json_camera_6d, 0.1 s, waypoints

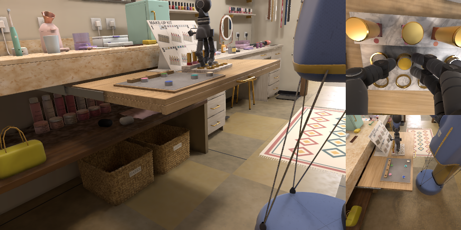R 162 -268 1208, 8 94 34, 57 -33 76, 28, tips 0 -26 176, 15 24 178, -15 25 179. Base. Camera 987, -7 -95 -31
{"arm": {"position": [0.162, -0.268, 1.208], "rotation": [-0.820, -0.129, 0.557, 0.566, -0.325, 0.758], "gripper": 0.028, "thumb": [0.000, -0.026, 0.176], "index": [0.015, 0.024, 0.178], "middle": [-0.015, 0.025, 0.179]}, "base": [0.000, 0.000, 0.000]}

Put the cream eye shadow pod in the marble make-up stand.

{"arm": {"position": [0.159, -0.318, 1.192], "rotation": [-0.820, -0.127, 0.557, 0.565, -0.332, 0.756], "gripper": 0.028, "thumb": [0.000, -0.025, 0.176], "index": [0.015, 0.025, 0.178], "middle": [-0.015, 0.025, 0.179]}, "base": [0.000, 0.000, 0.000]}
